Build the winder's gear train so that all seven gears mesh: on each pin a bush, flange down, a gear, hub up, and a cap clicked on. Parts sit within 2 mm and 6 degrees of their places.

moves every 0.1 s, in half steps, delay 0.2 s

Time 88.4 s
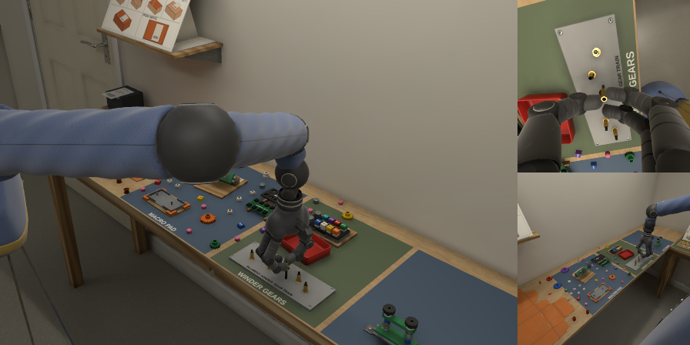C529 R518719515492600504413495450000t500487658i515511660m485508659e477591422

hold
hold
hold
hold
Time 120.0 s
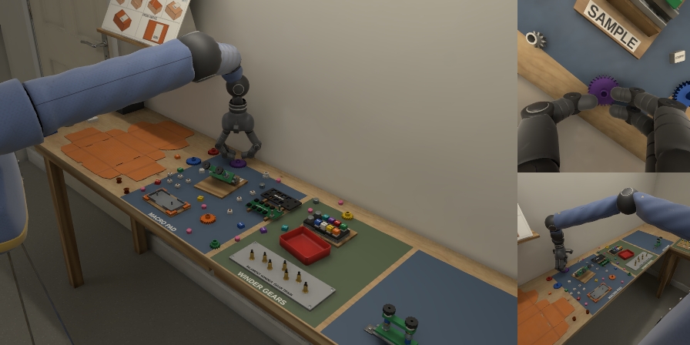C529 R484726669500600500401500510017t500480658i515519660m485519660e462604567

Ri500496501m500496501
R497500499t500503500i500495500m500495500
Rt500498500i500500499m500495500
Ri500501500m500495500
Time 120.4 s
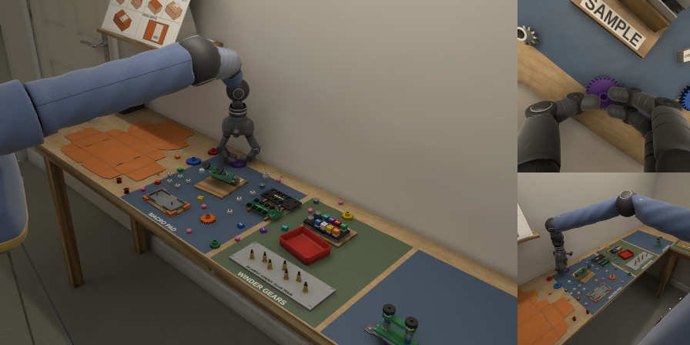C529 R484728669500600500401500510009t500484658i515515661m485515660e462606567

Rm500495500
Rt500502499i500498499m500500499
Rm500501499
R497496499t500503499i500497499m500501499
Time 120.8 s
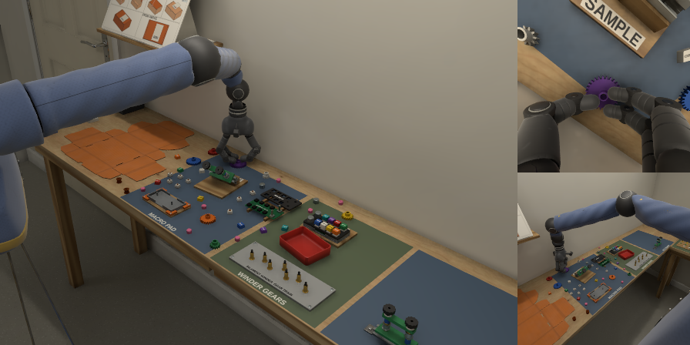C529 R484728669500600500401500510007t500482658i515515660m485509660e462606567

R497486499t500502500
R497478499
R500482500
hold
